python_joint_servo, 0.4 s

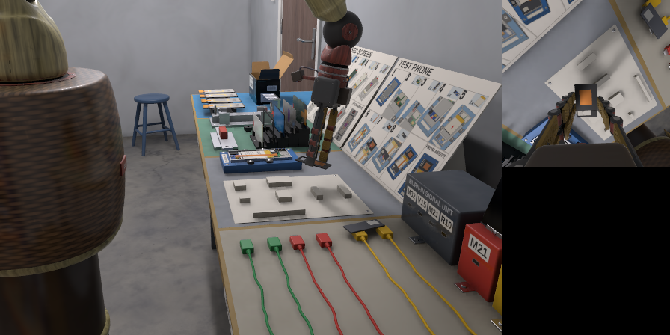R joints -6 38 34 72 0 45 38, 626 60 881, -17 -2 -99, -53 -84 11, 46. Torso joints 336. Camera 377 -912 1217, 10 93 -35, 99 -10 0
arm.servo_j([-0.100, 0.668, 0.598, 1.255, -0.003, 0.784, 0.667])
arm.gripper.move(0.046)
torso.move(0.336)

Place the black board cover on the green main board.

arm.servo_j([-0.235, 0.580, 0.654, 1.345, 0.019, 0.629, 1.331])
arm.gripper.move(0.042)
